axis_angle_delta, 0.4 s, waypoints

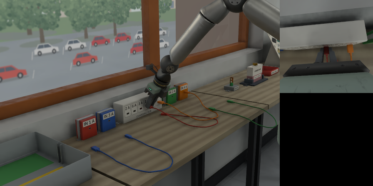R 702 155 801, 50 -1 -87, -1 -100 0, 17. Base. Camera -221 1237 1255, 65 -71 -27, -75 -66 -4

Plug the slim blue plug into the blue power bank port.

position: -0.1 0.1 0.2; rotation: 0.03 0.10 0.99 0.6; gripper: 2.8
base: 0.0 -0.1 0.0
